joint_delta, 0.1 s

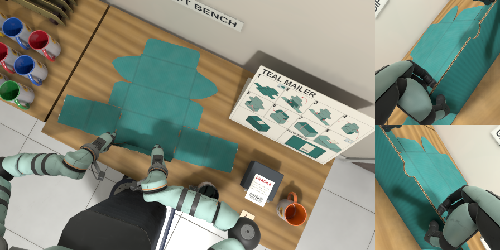R joints 66 49 -75 124 57 -90 104, 435 -73 90, 0 0 -100, 96 28 0, 4, tips 14 26 90, 16 48 90, 6 37 53. L joints 39 42 -46 127 57 -106 91, 428 112 89, 0 0 -100, -98 20 0, 1, tips 15 -29 90, 16 -47 91, 6 -38 53. Torso joints 248. Base. Camera 478 -181 1090, 10 4 -99, 31 -95 -1

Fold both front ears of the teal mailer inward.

R503498502488502509488499t500500501i500501500m500500501 L506500502490503506492499t500501500i500500499m500500501 B500500500
